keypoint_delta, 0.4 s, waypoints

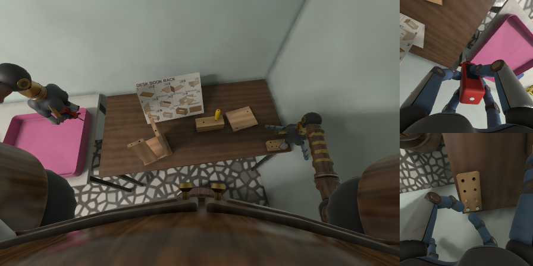R 533 982 393, 0 100 0, 73 0 68, 20, tips 0 -20 163, 146 0 157, 0 20 163, -146 0 157. L -611 660 421, -17 97 20, -10 18 -98, 31, tips 0 25 176, 15 -12 173, -21 -25 176, -34 13 179. Base. Camera 1078, 0 91 42, 100 0 0

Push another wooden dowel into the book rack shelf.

R500507499496500497503500503t500500500i500500500m500500500r500500500 L500499500502497515499503485t505471480i474509481m511540474r555493456 B500500500
